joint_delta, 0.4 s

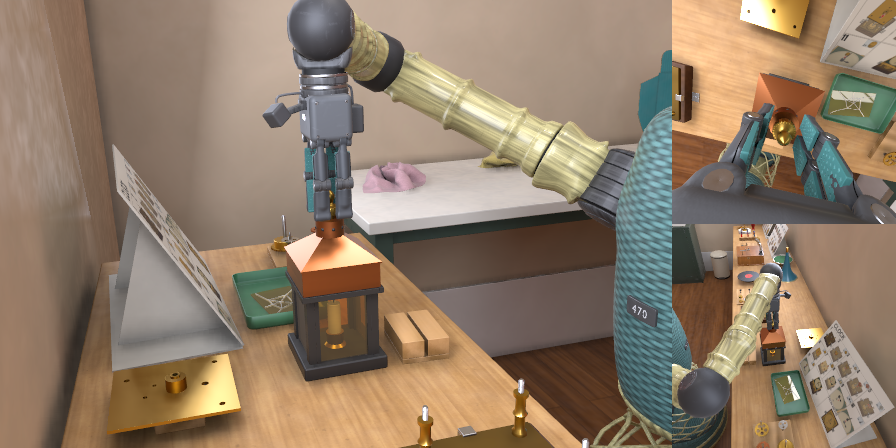R joints 124 40 83 107 -61 -96 -112, 638 -104 234, 0 0 -100, -2 -100 0, 38. Torso joints 417. Camera 846 747 462, -24 -93 -28, -97 26 -4

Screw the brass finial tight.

R454503558500478468107500
